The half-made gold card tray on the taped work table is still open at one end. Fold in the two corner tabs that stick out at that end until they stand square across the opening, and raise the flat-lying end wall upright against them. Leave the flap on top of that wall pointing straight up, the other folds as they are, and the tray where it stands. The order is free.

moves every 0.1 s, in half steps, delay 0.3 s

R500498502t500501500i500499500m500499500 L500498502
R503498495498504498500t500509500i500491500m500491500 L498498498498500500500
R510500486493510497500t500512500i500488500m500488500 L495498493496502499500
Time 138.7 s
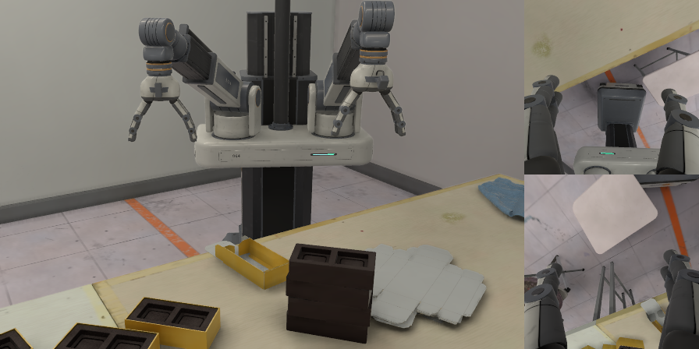C519 R439577559500600500600500509126t500425646i512574647m488574647e444527581 L558566538500600500400500493126t500575645i512426647m488426647e559517561

R517502475489520496500t500511499i500489499m500489499 L490498487494504499500
R523506462487530492500t500508499i500490499m500490499 L485498482492504497500
R531508451484540486500t500506500i500490500m500490500 L480498475487506496500
R536510444481548483500t500506500i500495500m500495500 L475500467485508496500
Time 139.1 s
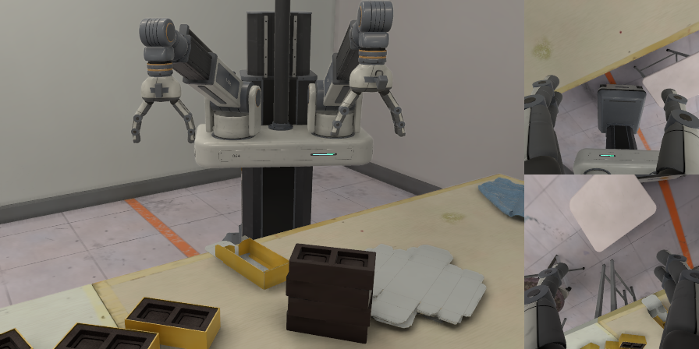C519 R440577557502600496600498503111t500435646i512563647m488563647e445527581 L558567537500600498400500494126t500575645i512426647m488426647e558517561

R538512442481552479500t500506500i500496500m500496500 L470502460481510497500
R536514442482554474500t500499500i500496500m500496500 L463504453479510495500
R532514445486554472500t500511501i500486500m500486500 L460504449477512493500
R533512447487552469500t500502500i500499500m500499500 L460506445475512494500
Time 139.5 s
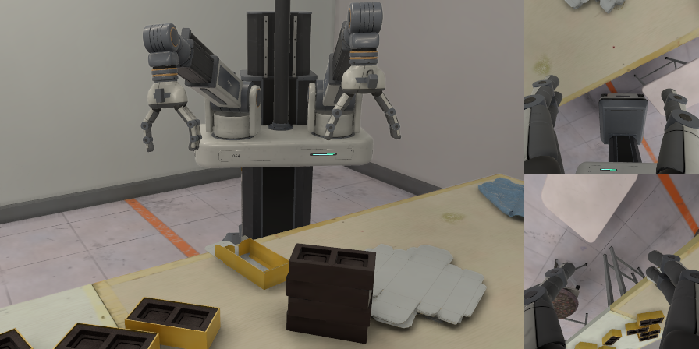C519 R447579545509598483595486473093t500444646i512554647m488554647e447529578 L553567530502599489400502499126t500575645i512426647m488426647e553517560

R531514451491552467500t500513500i500493500m500493500 L460510445475512494500
R530514453493552465500t500497499i500506500m500506500 L460510445475514494500
R530516453495550464500 L460510445475514494500
R528514456497548464500 L460514447475514492500
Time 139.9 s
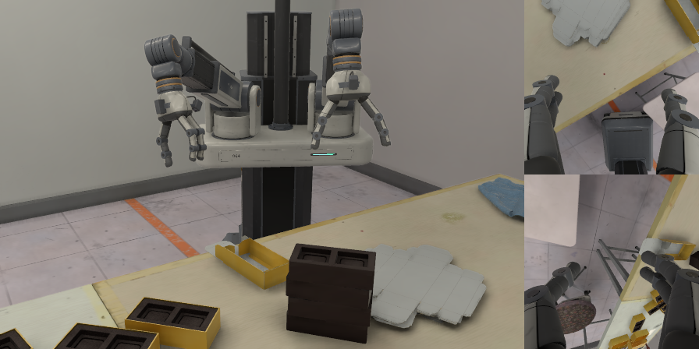C519 R455583532520592468572464441080t500450646i512547647m488547647e448535575 L544569518505596471400507506126t500575645i512426647m488426647e545520558

R526516458500548462500t500498500 L460516447475514492500
R526514460502548461500 L460516447476514491500
R526516460502546461500 L460518447476514491500
R525516462502546459500 L460520447475514492500
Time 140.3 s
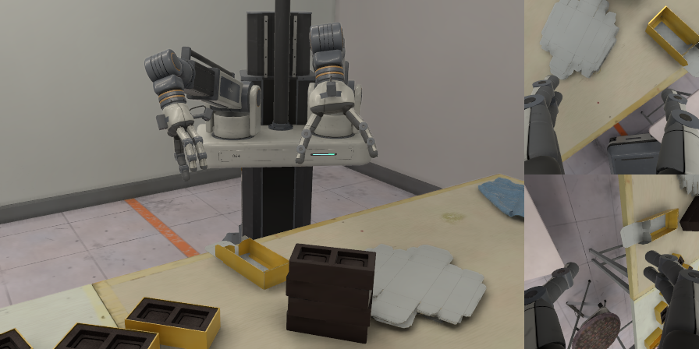C519 R461587522530585456533448421086t500448645i512551647m488551647e448541572 L535572505507588454402515515126t500575645i512426647m488426647e536526556

R523516464506544457500 L462524449475514492500
R521516467508542456500 L462526449475516492500
R521518467508542456500 L462528449476516491500
R522518469508542456500 L464530451476516491500
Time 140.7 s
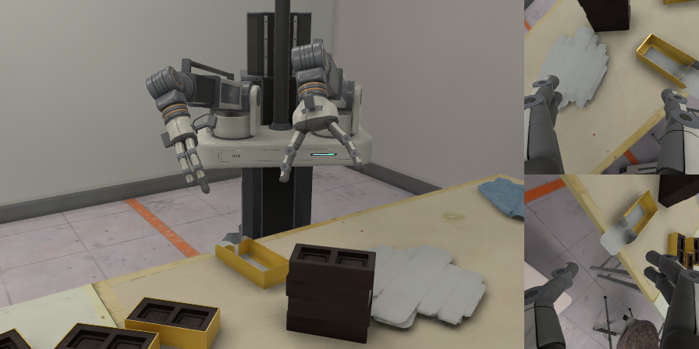C519 R467590512538576447487448416087t500447646i512551647m488551647e449549569 L526577492507578438406525521126t500575645i512426647m488426647e529535553

R520516469510542456500 L467530454476516491500
R520518471512540456500 L468530460478514491500
R519516475510536458500 L473526466480512491500
R515514480509530464500 L480524473485510492500
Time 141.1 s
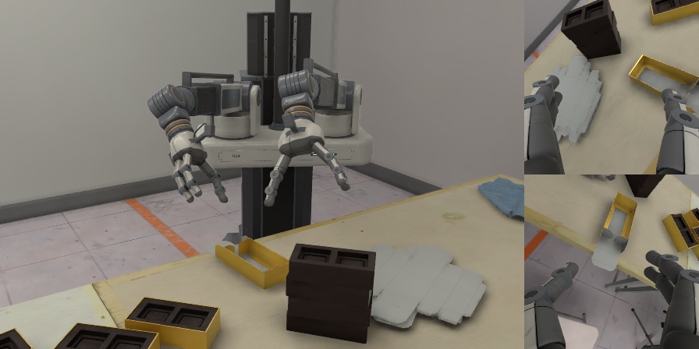C519 R472595504544566439446465423087t500447646i512551647m488551647e450557566 L518583480504566425411536527126t500575645i512426647m488426647e523547550

R512508484508522473500 L485518480487510496500
R506504489505514481500 L490514485492508497500
R503502495502510488500 L494508489493504497500
R504502497501508492500 L495506493496502499500
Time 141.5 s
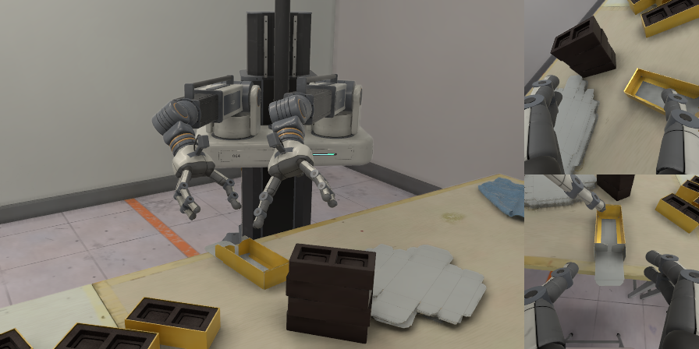C519 R475598498546558433422491438087t500447646i512551647m488551647e452565564 L513589472501556417416545529126t500575645i512426647m488426647e519558547

R504500499501504496500
hold
L500496502
hold
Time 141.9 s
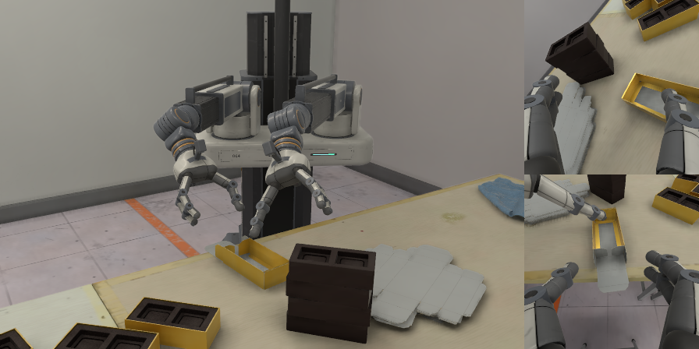C519 R476599497546556431417500444087t500447646i512551647m488551647e452567563 L511592470499552415417548530126t500575645i512426647m488426647e518563546

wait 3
R500494502 L502494502
hold
hold
R502498502t500502500i500499500m500499500 L500498502
R506504497t500506500i500495500m500495500 L500510502500496502500
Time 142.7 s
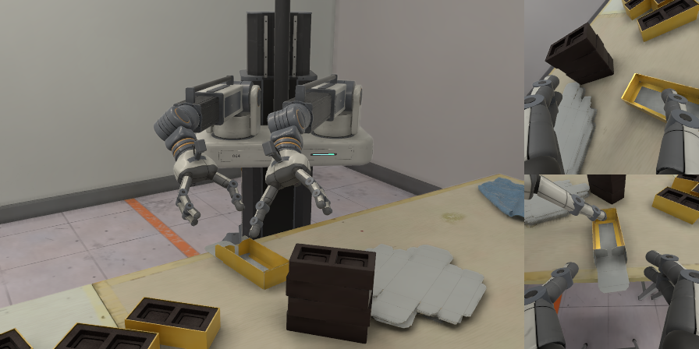C519 R476599497546556431417500444087t500447646i512551647m488551647e452567563 L511591470499552415417547530126t500575645i512426647m488426647e518563546

R509512493 L500522500501494506500
R512522488t500501500i500499500m500499500 L497534496501492508500
R514528486t500508500i500494500m500494500 L495540495501492508500
R514528484t500499500i500498500m500498500 L491538495501496506500
R514526486t500506500i500493500m500493500 L491532495
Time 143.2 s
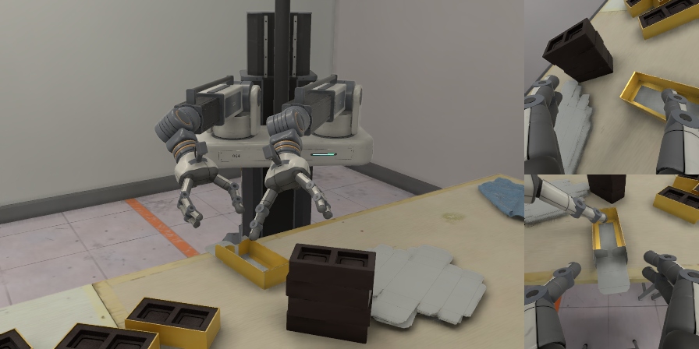C519 R477601496546556431417500444079t500452646i512548647m488548647e453569562 L511594470500552415416546528126t500575645i512426647m488426647e518565546

R514520488t500498500i500501500m500501500 L491528495
R512516488 L493522497
R509512491 L498518500
R507508493 L500512502
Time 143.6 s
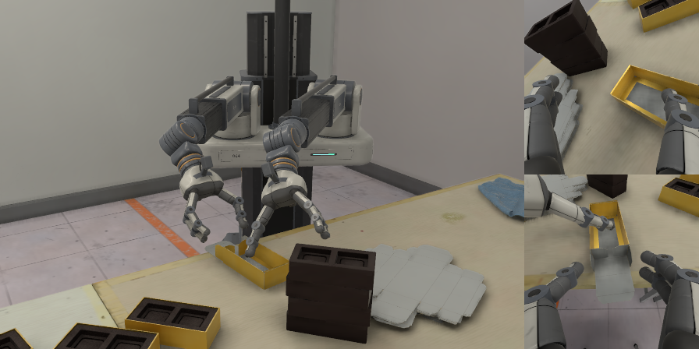C519 R480607492546556431417500444072t500455646i512544647m488544647e455574559 L509603468501553415413542525126t500575645i512426647m488426647e516572544

L502504502
hold
hold
hold
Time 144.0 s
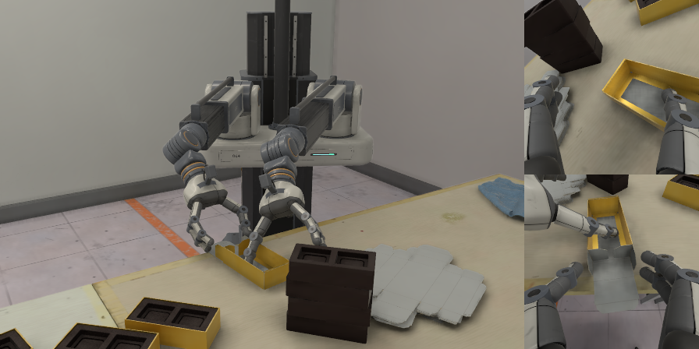C519 R482611490546556431417500444075t500454646i512545647m488545647e457577556 L509608467501553415413542525126t500575645i512426647m488426647e515576543

R502498502t500508500i500492500m500492500 L500500502
Rt500512500i500488500m500488500 L500502502
R502498500500502500500t500511500i500488500m500488500 L500504502
R500498500500506500500t500512500i500488500m500488500
R502498502500506500500t500512500i500488500m500488500 L502506500
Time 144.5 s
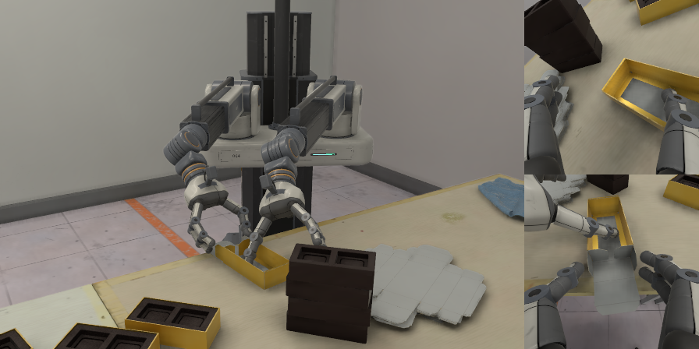C519 R483611490546556431417500444067t500457646i512542647m488542647e457577556 L509608467500553415413541525126t500575646i512426647m488426647e516576543

R502498502500506500500t500512500i500488500m500488500
R502496500500506500500t500513500i500488500m500488500
R502496500500506500500t500508498i500494499m500494499
R502498500500504500500t500520492i500485495m500485495 Lt500502499
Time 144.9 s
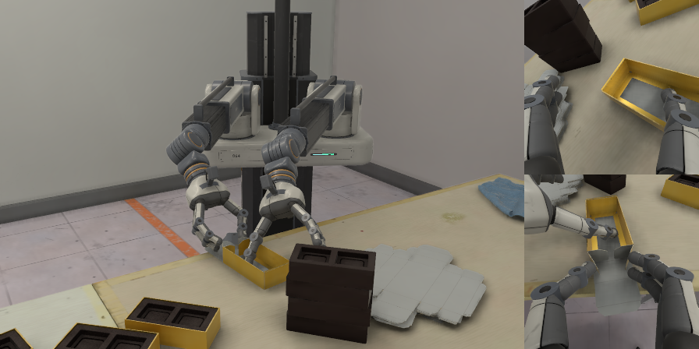C519 R483611490544556430415500447038t500472646i512527647m488527647e458577557 L509608468500553415412541526126t500574646i512426647m488426647e516576543

R502498500500504500500t500503499i500498499m500498499
R504498497500504500500t500510497i500492498m500492498 L500504502
R504496497500504500500t500493504i500503503m500503503
R504498499500504500500t500503500i500497500m500497500
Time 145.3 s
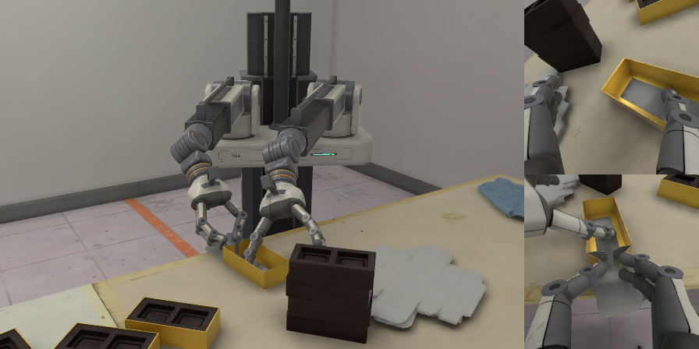C519 R483611489541556428413500450007t500489642i512514644m488514644e460577558 L509608467500553415412540526126t500575646i512426647m488426647e516576543

R504498499500504500500t500509496i500491497m500491497
R502498498500504500500t500508496i500492497m500492497
R502496498t500501499i500498499m500498499
R504496497498502500500t500487505i500509503m500509503
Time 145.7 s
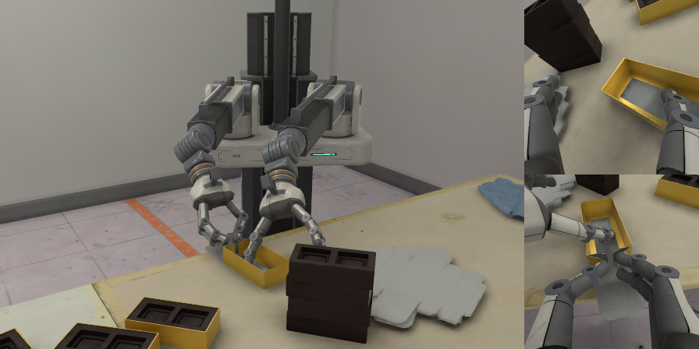C519 R484611489539556427412500453006t500490643i512513645m488512645e462577558 L509608468500553415412540525126t500574646i512426647m488426647e516576543

hold
R502498500500502500500 Lt500503499
Ri500503501m500503501
hold
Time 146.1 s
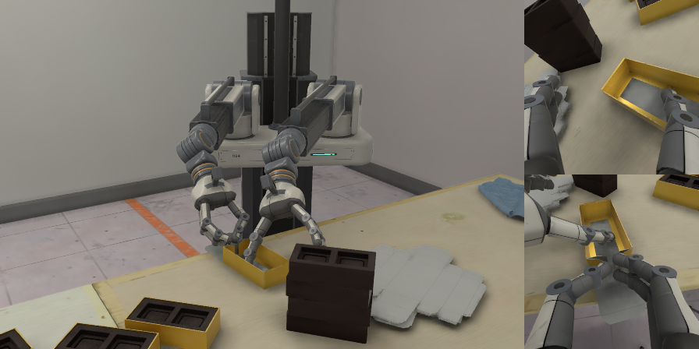C519 R484611488537556426411500455005t500489643i512511645m488511645e463577558 L509608468500553415412540525126t500574646i512426647m488426647e516576543

L500498502500500500500
hold
hold
hold
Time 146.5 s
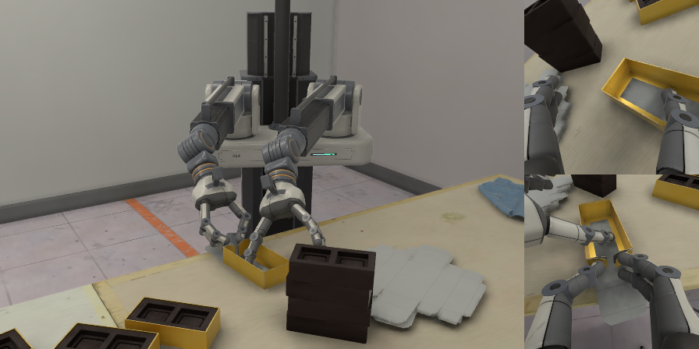C519 R484611488537556426410500456015t500483645i512516646m488515646e463577558 L509608468500553415412540525126t500575646i512426647m488426647e516576543

hold
R500498500500496500500
R500498500500492500500 L500502500
R500498500500492500500
L500504502t500501500
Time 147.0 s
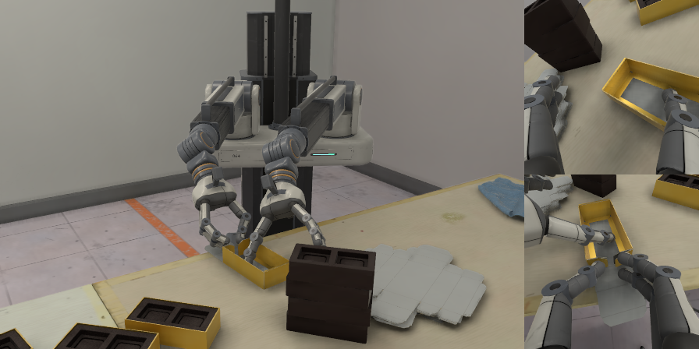C519 R484611488537556426410500456015t500483645i512516646m488515646e463577558 L509608468500553415412540525126t500576645i512426647m488426647e516576543

R500498500500498500500
hold
hold
R494496513495504507500t500496500i500504500m500504500 Lt500502499
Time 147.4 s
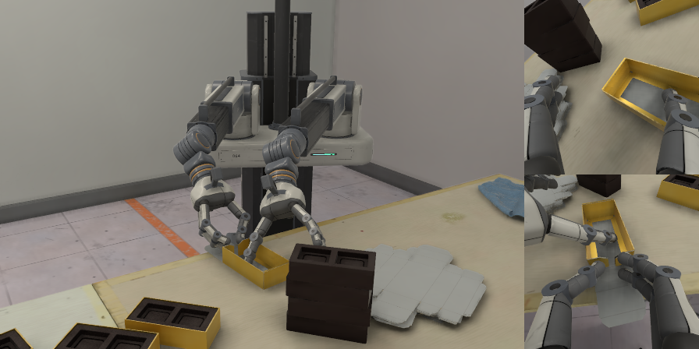C519 R484611487540556427413500452015t500483645i512516646m488515646e462577557 L509608468499553415412539525126t500575646i512426647m488426647e516576543

R487496524488506512500t500488500i500512500m500512500
R486496528486506514500t500480500i500520500m500520500 L500504502
R488496526486508514500t500476500i500525500m500525500 L499504504
R489494524486508516500t500481500i500519500m500520500 L495504507t500502498
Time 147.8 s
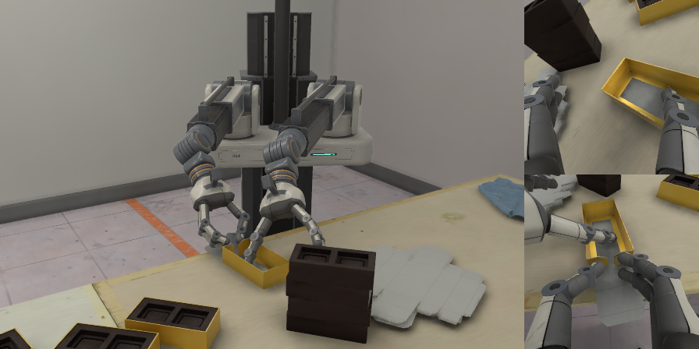C519 R484611488539555426412498452017t500482645i512517646m488516646e462577558 L509608468499553415412539525126t500575646i512426647m488426647e516576543

R489494524486508516500m500512500 L492502511t500503498
R492494525484508516500i500505500 L490502514
R492494527484508514500 L490502514
R490498528486506514500 L492502513t500504498
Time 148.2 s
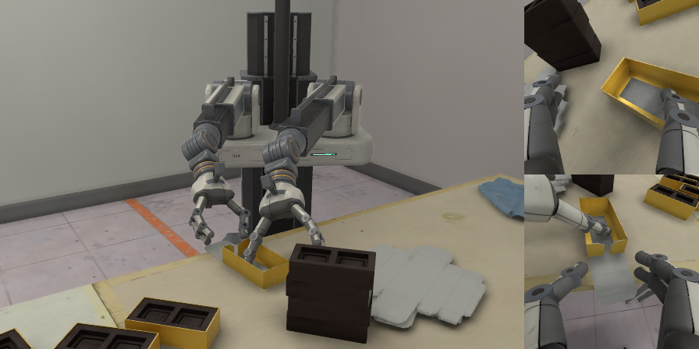C519 R481611494529551419411483458066t500458646i512541647m488541647e465579568 L508608468499553415411539525126t500573646i512426647m488426647e516577544

R489504524486506514500 L494502513
R492514515490506512500 L495502509t500504499
R493524507 L497502507
R490528497
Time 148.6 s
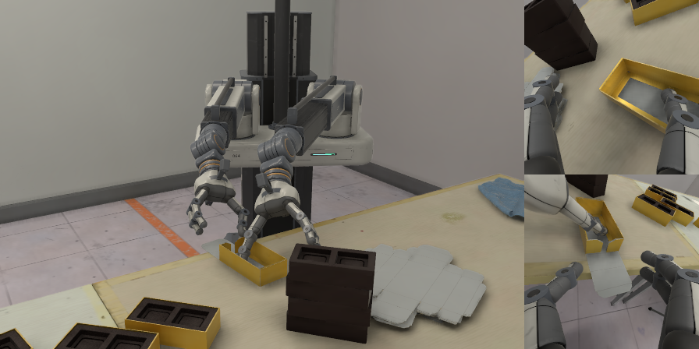C519 R478610499519544412412469465075t500453646i512545647m488545647e468582577 L506608471499553415411539525126t500575645i512426647m488426647e514577546

R485524492 L498504502
R482512488
R482498488
R488484490 Lt500503499
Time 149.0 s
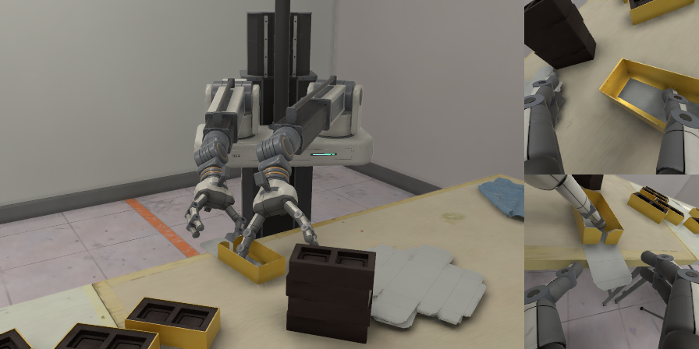C519 R476615501514541410412463469075t500453646i512545647m488545647e468587580 L505608472499553415411539525126t500576645i512426647m488426647e513577548

R495474495
R498468498
R501468496 L502504500t500503498
R510472482 L505504495
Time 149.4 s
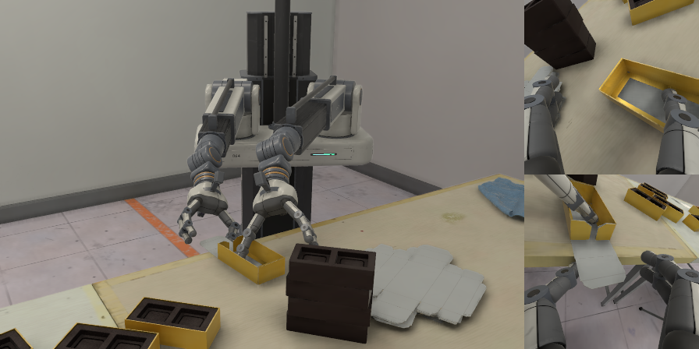C519 R473616498514541410412463469075t500453646i512545647m488545647e465588578 L505608472499553415411539525126t500575646i512426647m488426647e513577548

R516480471 L508504489
R515484465 L510504486t500501499
R511488464 L512504488t500499500
R509492466 L513504490t500498501
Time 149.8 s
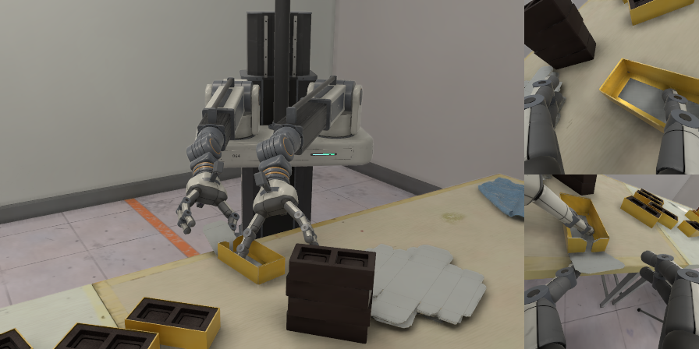C519 R473610496514541410412463469075t500453646i512545647m488545647e466583576 L505608472499553415411539525126t500577645i512426647m488426647e514577547

R508494473 L511502490t500497501
R509496478 L509502491t500497502
R508498487 L509502493t500497502
R505498493
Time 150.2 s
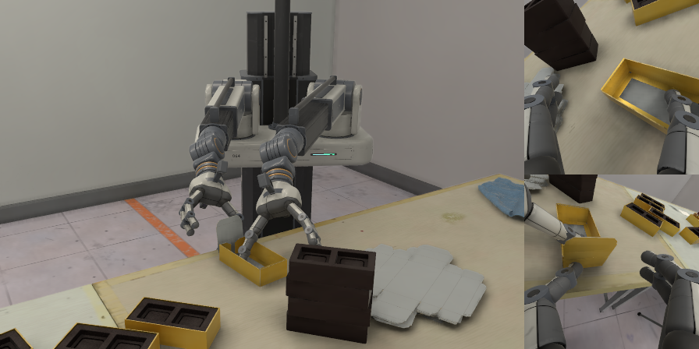C519 R476607488514541410412463469075t500453646i512545647m488545647e468581568 L507608469499553415411539526126t500578644i512426647m488426647e515576545

Lt500498501
hold
hold
R490492514t500492500i500509500m500509500 L505486503
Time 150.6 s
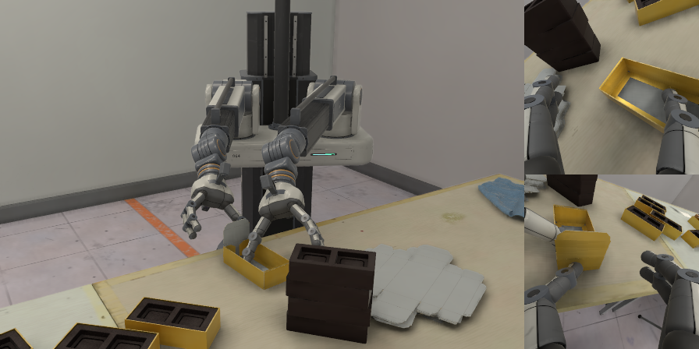C519 R477607485514541410412463469075t500453646i512545647m488545647e469581565 L508608468499553415411539526126t500575646i512426647m488426647e516576544

R480486527t500483500i500517500m500517500 L509468505
R470474541t500476500i500523500m500523500 L509444509t500501500
R465462548t500480500i500519500m500519500 L512432512498500500500
R463446548t500487499i500513499m500513499 L514418514
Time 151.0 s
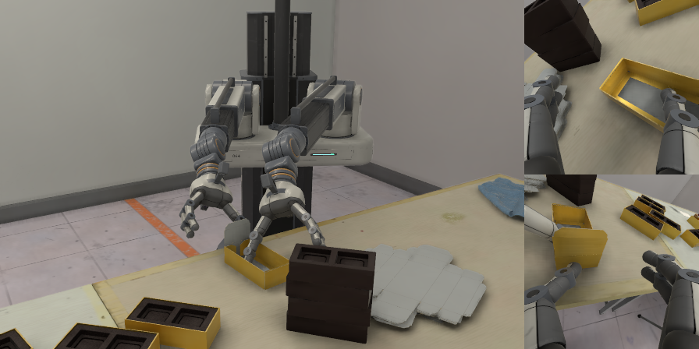C519 R476607487514541410412463469084t500449646i512550647m488550647e468581566 L509607468499553415412539526126t500574646i512426647m488426647e516576544

R466436543t500495499 L516414514500500500500
R471438537 L516420514
R476448530 L514434512
R483460521 L509450509
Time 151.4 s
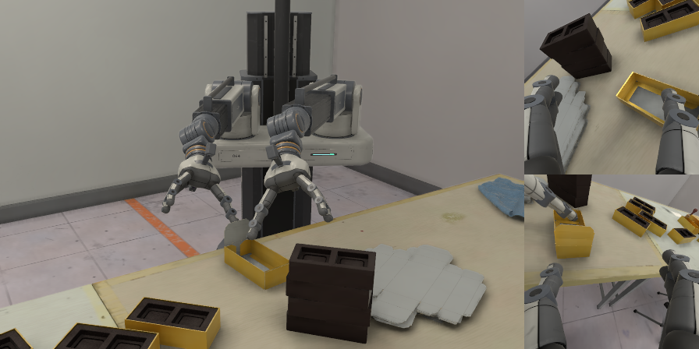C519 R468598496514541410412463469126t500425646i512573647m488573647e463575575 L511592471499553415412540525126t500575646i512426647m488426647e518565546

R490474514 L507468507
R495486509 L505482503
hold
hold
